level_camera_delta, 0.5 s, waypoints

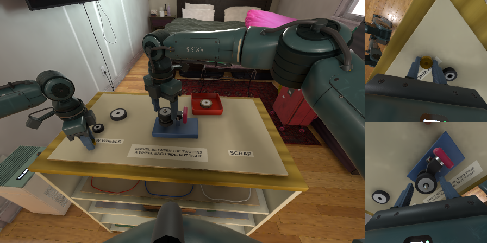R -59 322 407, 0 100 0, 81 0 -59, 67. L -306 391 330, -1 100 0, -40 0 92, 30. Base. Head -4 42. Camera 415, 0 67 74, 100 0 0

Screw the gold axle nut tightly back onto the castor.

R501475499500500500500 L500487500500500500495
